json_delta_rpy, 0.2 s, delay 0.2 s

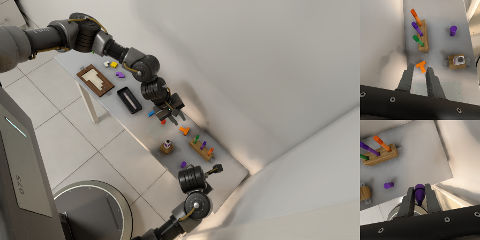R 558 -132 146, 35 2 -94, 23 -97 7, 21. L 591 129 158, 40 -37 -84, -91 -4 -42, 26. Base. Camera 290 -240 1129, 28 34 -90, 89 -43 12

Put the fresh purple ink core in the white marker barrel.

{"right": {"grip": 0.00}, "left": {"position": {"x": 17.6, "y": -34.6, "z": -3.3}, "rotation": {"roll": -6.7, "pitch": 5.3, "yaw": 18.3}}}
